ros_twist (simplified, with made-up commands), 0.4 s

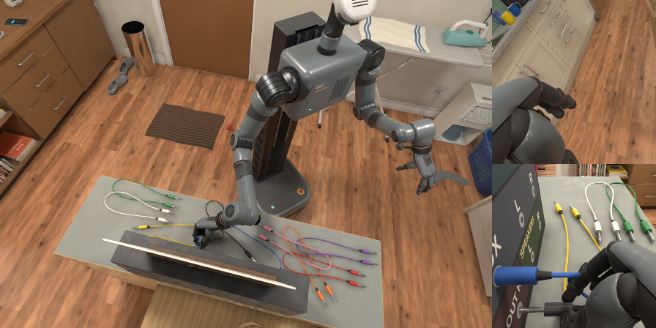R 308 -649 43, 36 -43 -83, -87 -47 -13, 1, tips 16 34 123, 25 58 125, 6 45 63, -14 43 56. L 524 188 165, 0 0 -100, -100 0 0, 96, tips 17 13 122, 29 -106 123, 6 -107 125, -18 -107 121. Base. Camera 609 -681 1076, -43 30 -85, 50 86 5

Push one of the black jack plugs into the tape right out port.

right_twist: {linear: {x: 0.007, y: -0.007, z: -0.001}, angular: {x: 0.00, y: 0.00, z: 0.00}}
right_gripper: {position: 0.000}
right_thumb: {thumb_x: 0.000, thumb_y: 0.000, thumb_z: 0.000}
right_index: {index_x: 0.000, index_y: 0.000, index_z: 0.000}
right_middle: {middle_x: 0.000, middle_y: 0.000, middle_z: 0.000}
right_ring: {ring_x: 0.000, ring_y: 0.000, ring_z: 0.000}
left_twist: {linear: {x: 0.000, y: 0.000, z: 0.000}, angular: {x: 0.00, y: 0.00, z: 0.00}}
left_gripper: {position: 0.096}
left_thumb: {thumb_x: 0.000, thumb_y: 0.000, thumb_z: 0.000}
left_index: {index_x: 0.000, index_y: 0.000, index_z: 0.000}
left_middle: {middle_x: 0.000, middle_y: 0.000, middle_z: 0.000}
left_ring: {ring_x: 0.000, ring_y: 0.000, ring_z: 0.000}
cmd_vel: {linear: {x: 0.000, y: 0.000}, angular: {z: 0.000}}
